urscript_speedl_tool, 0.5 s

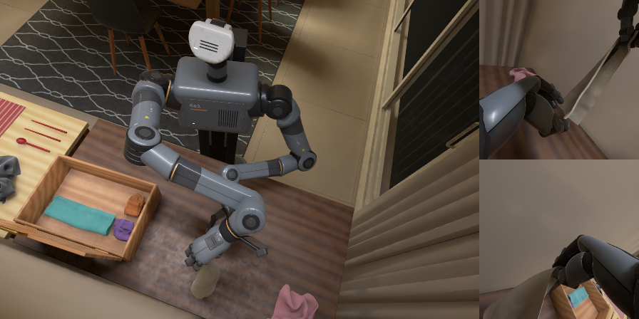R -43 882 118, -27 95 -16, -82 -31 -47, 0, tips 16 43 122, 24 55 124, 6 55 125, -13 49 121. L -7 1068 237, -60 47 -65, -73 0 68, 34, tips 16 -22 124, 26 -72 125, 6 -72 125, -15 -73 121. Base. Camera 2074, 7 89 45, 100 -8 0

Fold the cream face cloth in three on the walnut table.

speedl(in_tool([0.000, 0.000, 0.000, 0.00, 0.00, 0.00]), a=5) # right
rq_move(255) # right
set_thumb([0.000, 0.000, 0.000]) # right
set_index([0.000, 0.000, 0.000]) # right
set_middle([0.000, 0.000, 0.000]) # right
set_ring([0.000, 0.000, 0.000]) # right
speedl(in_tool([0.000, 0.000, 0.000, 0.00, 0.00, 0.00]), a=5) # left
rq_move(166) # left
set_thumb([0.000, 0.000, 0.000]) # left
set_index([0.000, 0.000, 0.000]) # left
set_middle([0.000, 0.000, 0.000]) # left
set_ring([0.000, 0.000, 0.000]) # left
set_base([0.000, 0.000, 0.000])
